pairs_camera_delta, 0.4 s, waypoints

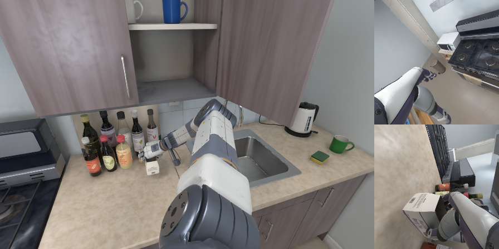R -188 174 947, -25 43 87, -93 13 -33, 59, tips 16 9 124, 20 84 125, 4 82 125, -13 82 121, -27 79 109. L -569 150 -141, 0 87 50, 98 10 -17, 96, tips 15 12 123, 21 -106 124, 4 -106 125, -13 -107 122, -28 -104 102. Base. Head -78 30. Camera 741, 0 -87 -50

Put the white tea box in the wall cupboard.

R: position x=+0 y=-6 z=-5 grip=-15 thumb thumb_x=-1 thumb_y=+23 thumb_z=-3 index index_x=+1 index_y=-12 index_z=-1 middle middle_x=+0 middle_y=-8 middle_z=-1 ring ring_x=+0 ring_y=-3 ring_z=+0 little little_x=+0 little_y=+0 little_z=+0 | L: position x=+0 y=-6 z=-4 | base forward=+0 left=+0 turn_left=+0.0
